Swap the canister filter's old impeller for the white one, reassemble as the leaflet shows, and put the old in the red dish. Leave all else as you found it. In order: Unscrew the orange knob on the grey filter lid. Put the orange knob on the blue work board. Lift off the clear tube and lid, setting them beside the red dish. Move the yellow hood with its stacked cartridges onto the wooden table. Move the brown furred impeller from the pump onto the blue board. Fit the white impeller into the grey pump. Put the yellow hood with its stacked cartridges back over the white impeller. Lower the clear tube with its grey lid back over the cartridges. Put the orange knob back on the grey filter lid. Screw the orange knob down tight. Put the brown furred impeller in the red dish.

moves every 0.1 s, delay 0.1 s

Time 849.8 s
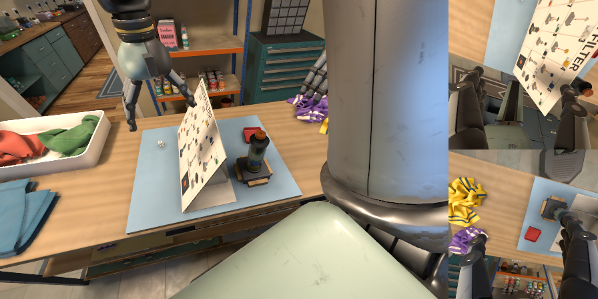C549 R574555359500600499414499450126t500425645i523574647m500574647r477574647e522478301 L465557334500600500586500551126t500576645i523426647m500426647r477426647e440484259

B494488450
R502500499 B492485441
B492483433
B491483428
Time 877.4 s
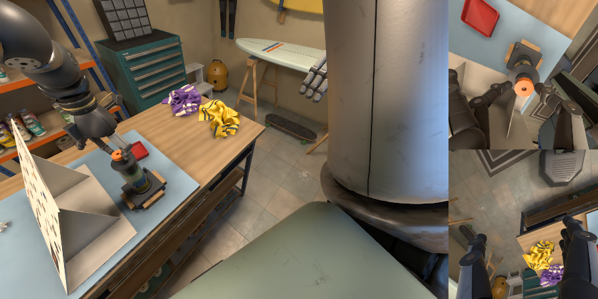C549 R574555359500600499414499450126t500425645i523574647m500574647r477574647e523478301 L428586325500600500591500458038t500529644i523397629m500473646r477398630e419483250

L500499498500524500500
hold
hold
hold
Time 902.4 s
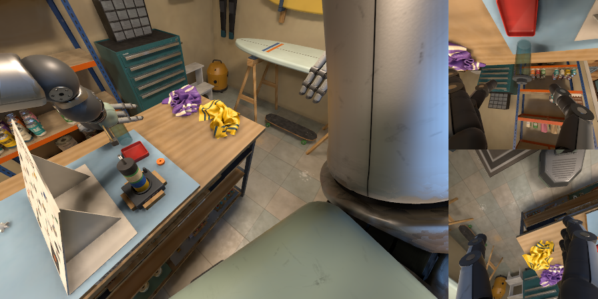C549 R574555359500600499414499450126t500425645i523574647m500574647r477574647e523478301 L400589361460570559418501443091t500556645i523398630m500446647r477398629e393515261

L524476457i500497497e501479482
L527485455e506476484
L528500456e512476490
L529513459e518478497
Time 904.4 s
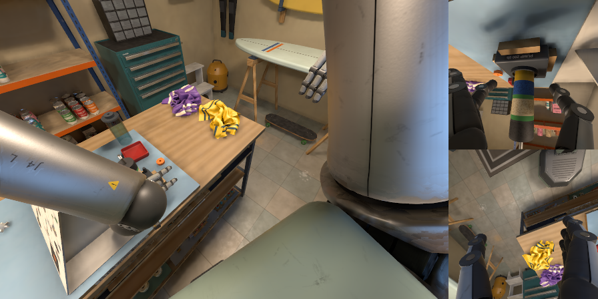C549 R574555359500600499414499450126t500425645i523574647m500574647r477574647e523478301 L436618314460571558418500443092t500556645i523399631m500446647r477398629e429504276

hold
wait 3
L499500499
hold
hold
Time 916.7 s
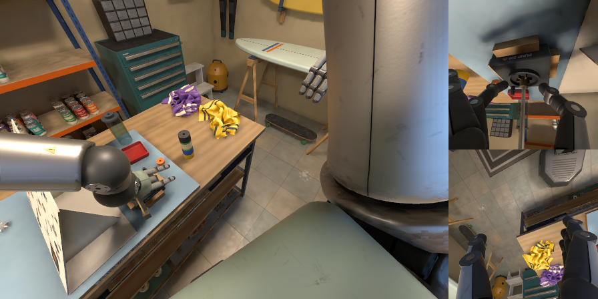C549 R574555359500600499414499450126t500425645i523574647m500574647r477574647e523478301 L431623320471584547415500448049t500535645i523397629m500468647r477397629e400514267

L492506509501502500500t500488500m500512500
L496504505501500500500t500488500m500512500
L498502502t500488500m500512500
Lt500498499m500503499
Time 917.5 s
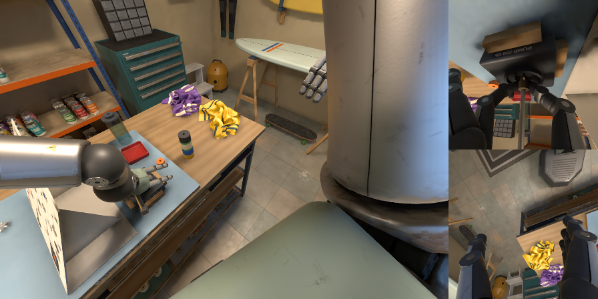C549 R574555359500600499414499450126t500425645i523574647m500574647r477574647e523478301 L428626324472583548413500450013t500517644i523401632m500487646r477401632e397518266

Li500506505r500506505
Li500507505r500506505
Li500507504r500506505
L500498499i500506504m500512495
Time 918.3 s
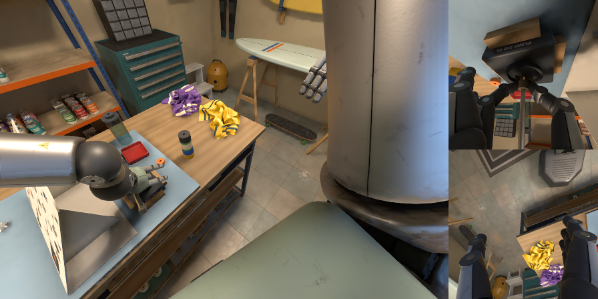C549 R574555359500600499414499450126t500425645i523574647m500574647r477574647e523478301 L428623324473583548413500451012t500517644i523417643m500487646r477412641e397516265

L500457498i500503501r500499499e498475479
L501452498e499473477
L501450499i500503501e500473476
L501451498500500499500e500475474
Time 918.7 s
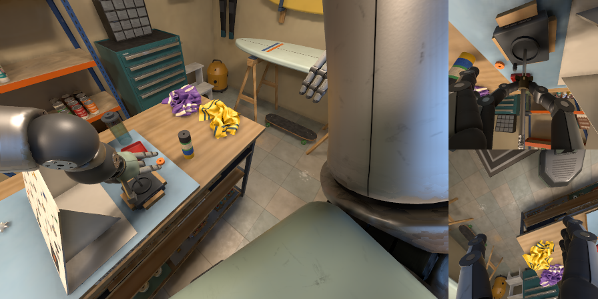C549 R574555359500600499414499450126t500425645i523574647m500574647r477574647e523478301 L428606324473583548413500451012t500517645i523420644m500487646r477414642e396505257

L500454498
L500456498
L500466498
L502477499
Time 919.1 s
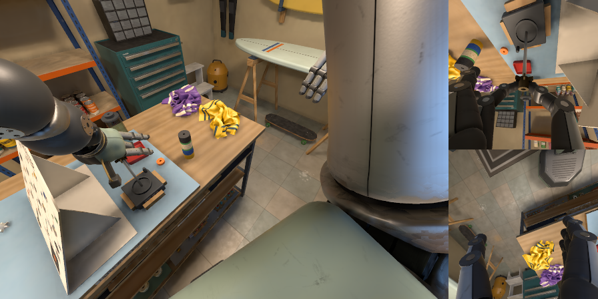C549 R574555359500600499414499450126t500425645i523574647m500574647r477574647e523478301 L428584323474583548413501451012t500517645i523421645m500487646r477416643e397496246

L507486500
L515492501500501500500
L527498502500502500500e519493513
L536503503500503501500
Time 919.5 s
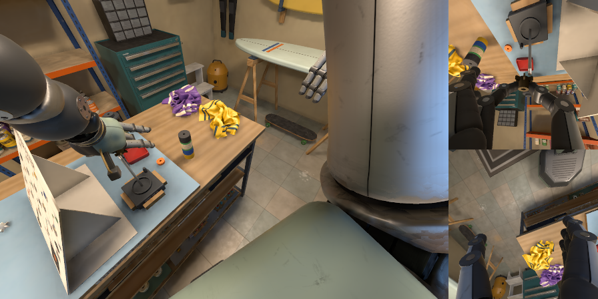C549 R574555359500600499414499450126t500425645i523574647m500574647r477574647e523478301 L433579324474584548413501452012t500517645i523421645m500487646r477416643e399493245

L540511503500503501500
L537522503500503500500
L531533504500503499500
L525541504500504499500e520517532
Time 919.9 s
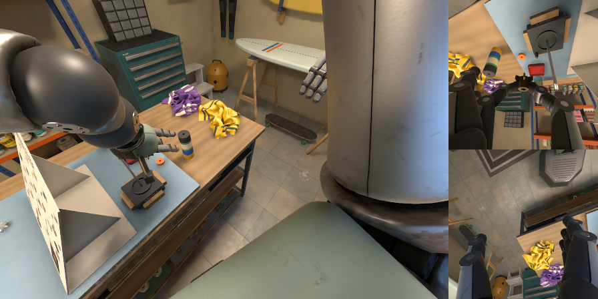C549 R574555359500600499414499450126t500425645i523574647m500574647r477574647e522478301 L449586326475583549410500456012t500517645i523421645m500487646r477416643e410492255

L519546504501504500500
L516546504501504500500
L514547504500503500500
L513548504500503500500e514530528
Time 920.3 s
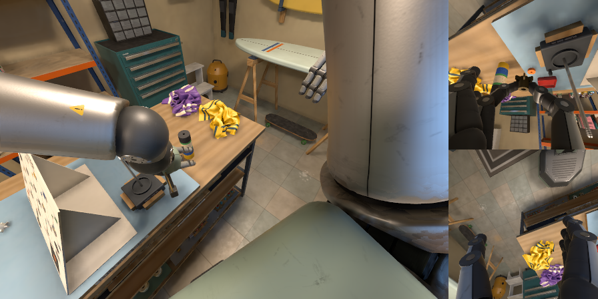C549 R574555359500600499414499450126t500425645i523574647m500574647r477574647e522478301 L457606329478583551408500460012t500517645i523422645m500487646r477416643e418501269

L511547503501503500500e513531525
L508544502501503500500e511530521
L505536500
L502527499
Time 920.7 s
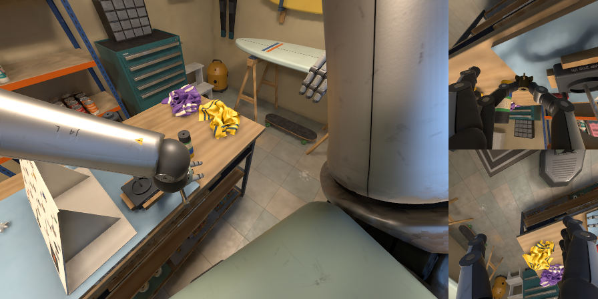C549 R574555359500600499414499450126t500425645i523574647m500574647r477574647e522478300 L461626331480583551407500464012t500517645i523422645m500487646r477416643e424514280

L500518499500501500500
L500511499
L500507498
L500504499
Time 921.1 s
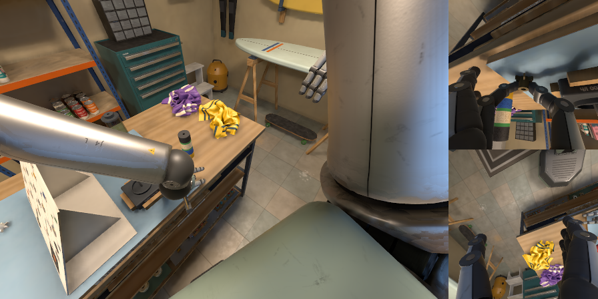C549 R574555359500600499414499450126t500425645i523574647m500574647r477574647e522478300 L462634331480583552406499465012t500517645i523422645m500487646r477416643e426521284

hold
hold
hold
Lt500496498m500506498r500498499
Lt500499500m500501500r500499500
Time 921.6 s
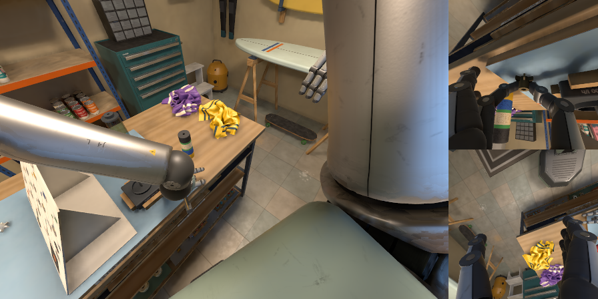C549 R574555359500600499414499450126t500425645i523574647m500574647r477574647e522478301 L462635331480583552406500465012t500517645i523422645m500487646r477416643e426522284

L500500499500501500500t500501500m500499500
hold
Lt500501500m500499500r500501500
L500499498t500501500i500498499m500498500r500499500
L500496496t500505500i500494497m500493500r500497498
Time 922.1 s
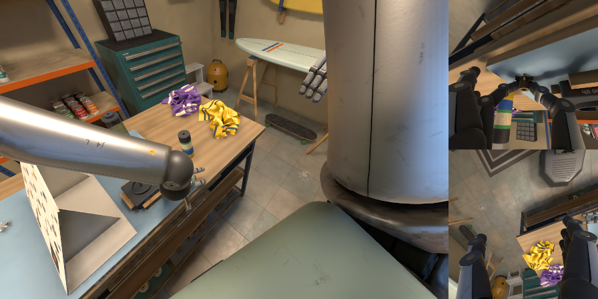C549 R574555359500600499414499450126t500425645i523574647m500574647r477574647e523478301 L462635331481583552406500466016t500519645i523422645m500486646r477416643e425522284

L501491493500499500500t500509500i500486492m500490501r500489493
L502483490t500511500i500484490m500488501r500489492
L501474488t500512500i500484490m500488501r500490493e497479490
L495463489500501500500t500512500i500489492m500488500r500495496e489471482
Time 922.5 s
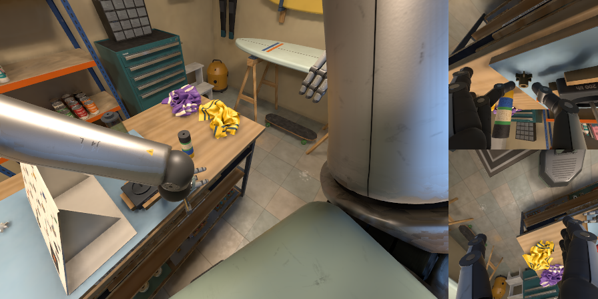C549 R574555359500600499414499450126t500425645i523574647m500574647r477574647e523478300 L463631329480583552406500465031t500526645i523410638m500477647r477407637e425519283

L489454492t500512500i500493495m500488500r500495496e480467475
L484449495i500496497r500496497e475467470
L481448496500501500500r500496497e472469465
L478449498r500496497e471473462
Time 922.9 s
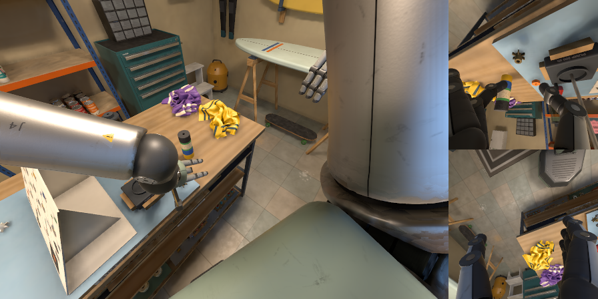C549 R574555359499600499414499450126t500425645i523574647m500574647r477574647e522478301 L460615326481583552406500466055t500537645i523399630m500465647r477404635e418505273

L476451498500501500500r500496496e472477461
L474451498i500499499m500499500e472481460
L473453498500501500500e473486460
L470454499e474489460
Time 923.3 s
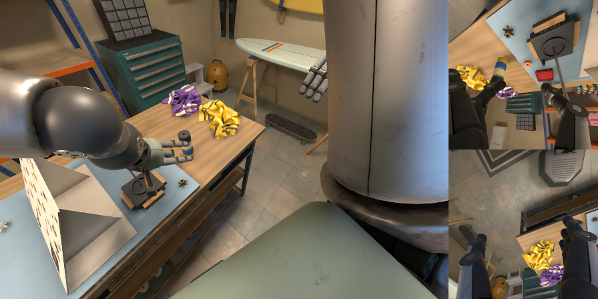C549 R574555359499600499414499450126t500425645i523574647m500574647r477574647e523478301 L449591325482583552405500468061t500541645i523398630m500462647r477399631e407495256

L467456499500501500500e475493460
L464458498500502500500e476497461
L462460497500502500500e478500462
L459463496500502500500e480503464
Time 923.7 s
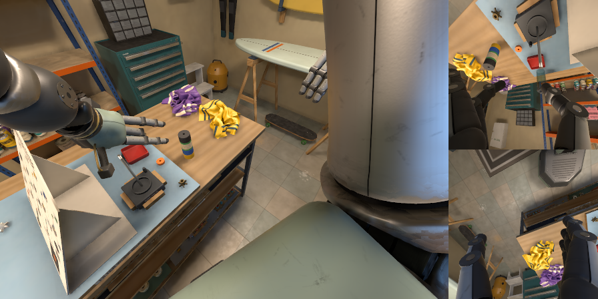C549 R574555359499600499414499450126t500425645i523574647m500574647r477574647e523478301 L435572325484583553405501470062t500541645i523399630m500461647r477398629e396491238

L457468494500502500500e481506467
L454472493500502500500e481509469
L452477493500502500500e482511471
L449483491500503500500e482514472
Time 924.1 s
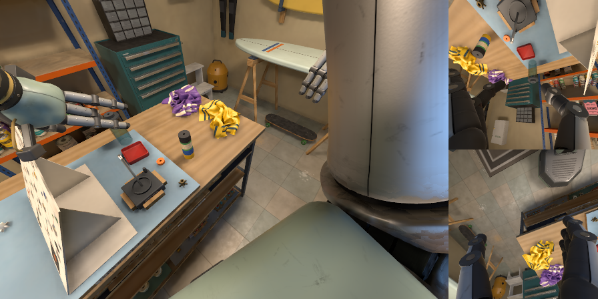C549 R574555359500600499414499450126t500425645i523574647m500574647r477574647e523478301 L419559323486584553404501473062t500541645i523399630m500461647r477398629e387494222

L448489489500504501500e483516473
L447496488500503501500e483519475
L448503486500503500500e484521477
L450510485500504500500e484523477
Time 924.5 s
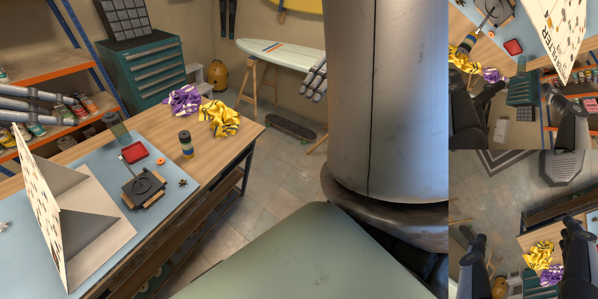C549 R574555359500600499414499450126t500425645i523574647m500574647r477574647e523478301 L397553319489584554402501478062t500541645i523399630m500461647r477398629e380501210

L451515484501504501500e486524479
L453521483500503501500e487525480
L456524483500503501500e488525482
L458527482500503501500e490525483
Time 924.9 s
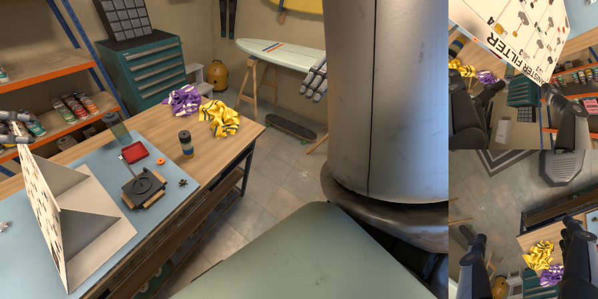C549 R574555359500600499414499450126t500425645i523574647m500574647r477574647e523478301 L372560312492584554401501485062t500541645i523399630m500461647r477398629e374511199

L460530482500503500500e490529485
L463533482500503500500e490531487
L464535481500503501500
L466536481500503501500
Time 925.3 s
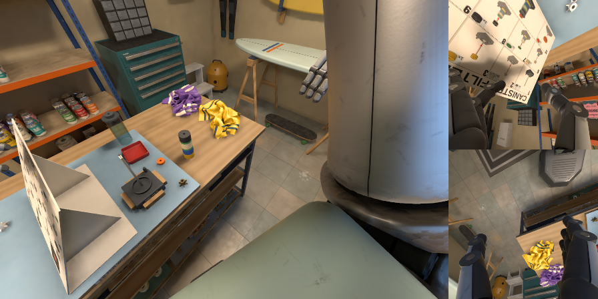C549 R574554359500600499414499450126t500425645i523574647m500574647r477574647e523478301 L354574304495584555401501490062t500541645i523399630m500461647r477398629e369524192

L468538481500502500500e495527489
L471539482500502500500
L473540482500502501500
L474541482500502501500
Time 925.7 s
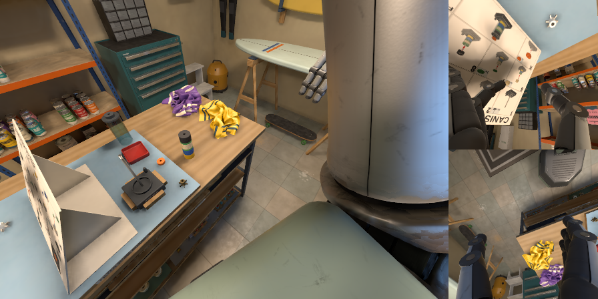C549 R574555359500600499414499450126t500425645i523574647m500574647r477574647e523478301 L340591296497584555400501494062t500541645i523399630m500461647r477398629e367536187

L475544481500502500500
L478543481501502500500
L480543482501502501500
L485536485500501501500e499514499
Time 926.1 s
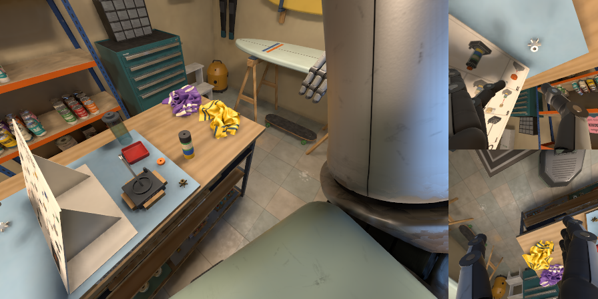C549 R574555359500600499414499450126t500425645i523574647m500574647r477574647e523478301 L330608289499584555400501497062t500541645i523399630m500461647r477398629e367543183

L491527489
L495517494
L498509496
L501503498500501500500
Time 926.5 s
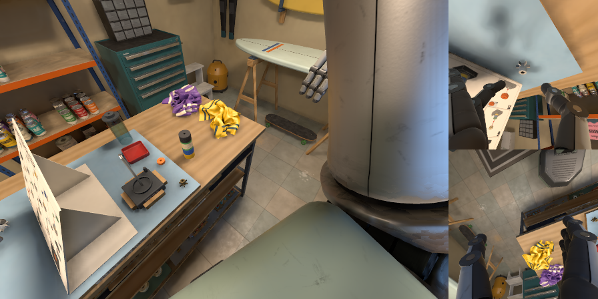C549 R574554359500600499414499450126t500425645i523574647m500574647r477574647e524478301 L324623283499584555400500498062t500541645i523399630m500461647r477398629e367547183

L501500499
hold
hold
hold
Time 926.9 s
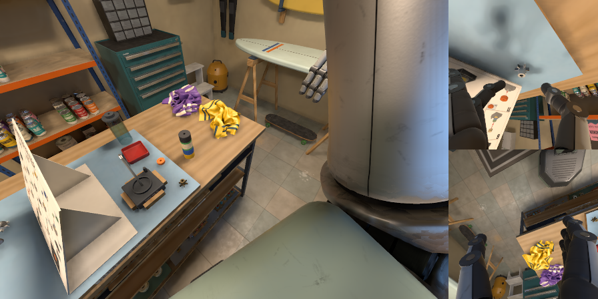C549 R574554359500600499414499450126t500425645i523574647m500574647r477574647e523478301 L323624282500584555400500499062t500541645i523399630m500461647r477398629e367547183

hold
hold
L503498501
L504497501
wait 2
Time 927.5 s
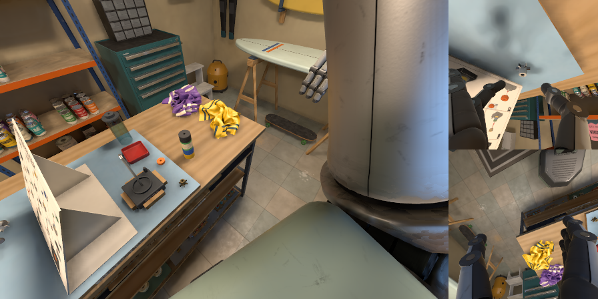C549 R574554359500600499414499450126t500425645i523574647m500574647r477574647e523478301 L324624283500584555400500499062t500541645i523399630m500461647r477398629e367547183

L501499499
Lt500499500m500501500
L501503502500503501500t500496500m500504500
L502507505500509501500t500492500m500508500
L502513508500513500500t500490500m500510500
L501516510500515500500t500488500m500512500
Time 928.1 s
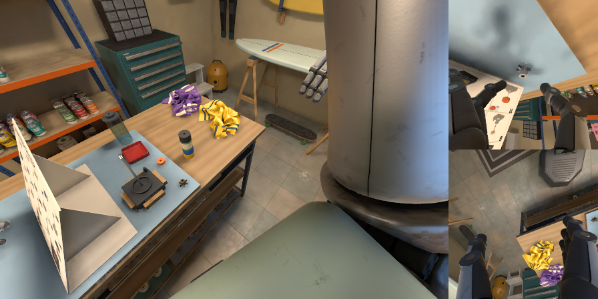C549 R574554359500600499414499450126t500425645i523574647m500574647r477574647e523478301 L324625284503584554400500505056t500538645i523399630m500464647r477398629e366547185

L501517510500515500500t500488500m500512500
L501514508500514501500t500487500m500512500
L502510505501509501500t500487500m500512500
L502505502t500493500m500505500
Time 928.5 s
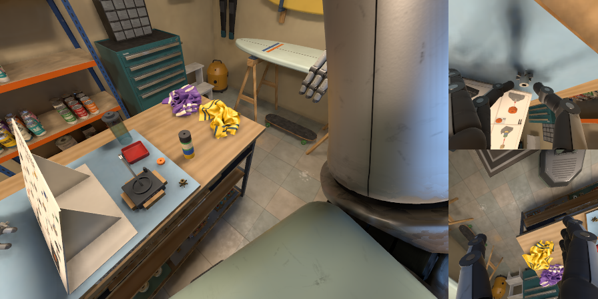C549 R574554359500600499414499450126t500425645i523574647m500574647r477574647e523478301 L324633288514584552404500527029t500525645i523399630m500478647r477398629e364546196

L501501500500499500500t500495499i500500499m500507498r500501501
L501499500500499500500t500492497i500503502m500512496r500504504
Lt500490496i500506505m500514494r500506505
L501498500500501500500i500506505m500512496r500506505
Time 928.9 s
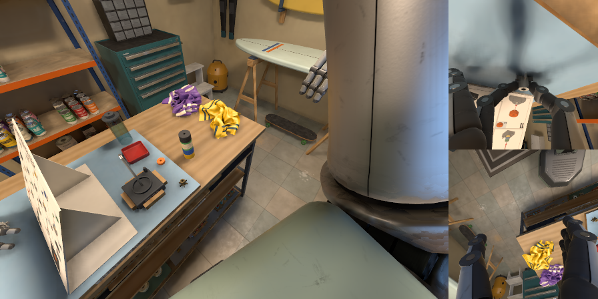C549 R574554359500600499414499450126t500425645i523574647m500574647r477574647e523478301 L324634289515584553404500529016t500518645i523400632m500485646r477398629e364547198

Li500505503r500506505
Li500504502r500506505
L502499499i500503502r500507505
Li500507504m500512495
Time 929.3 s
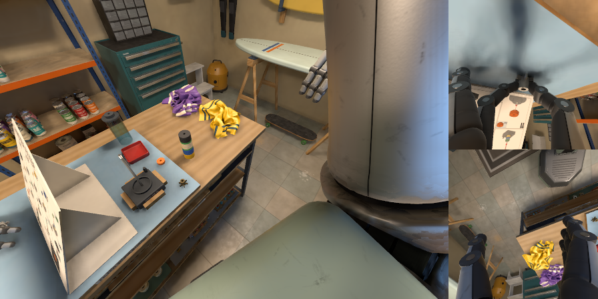C549 R574554359500600499414499450126t500425645i523574647m500574647r477574647e523478301 L324634289516584552405500530013t500517644i523410639m500486646r477405636e364547198

hold
L501494500i500505503r500504502
L501487500i500504502r500505503
L505474501500498500500
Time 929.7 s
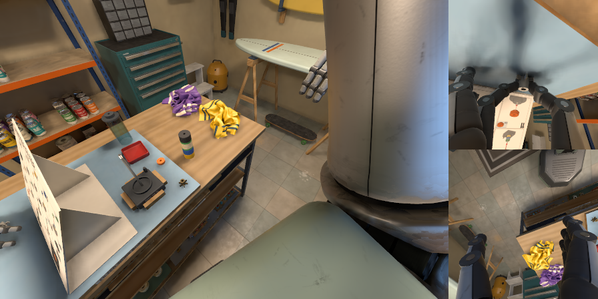C549 R574554359500600499414499450126t500425645i523574647m500574647r477574647e523478301 L324634289516584552405500530012t500517644i523416642m500487646r477412640e364547198

L510462501500496500500i500503501r500505503
L516453502500494500500i500503501
L520449504500494500500
L524448506500494500500i500503501r500501500
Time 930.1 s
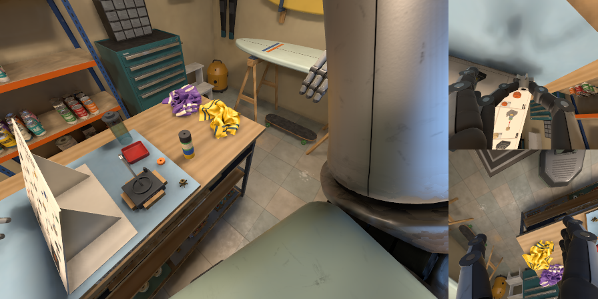C549 R574554359500600499414499450126t500425645i523574647m500574647r477574647e523478301 L328619289513583554403500524012t500517644i523420644m500487646r477417643e365544192

L526449506499494500500
L528450507499494499500
L531451508500494499500r500502501
L533454508500494500500
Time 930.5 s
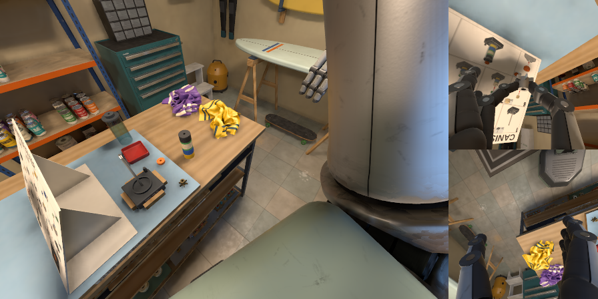C549 R574554359500600499414499450126t500425645i523574647m500574647r477574647e523478301 L338598293508584554401500515012t500517644i523422645m500487646r477419644e366540187

L535454509500493500500
L537456511500493499500
L539459511500492499500
L542463512500492500500e503477513
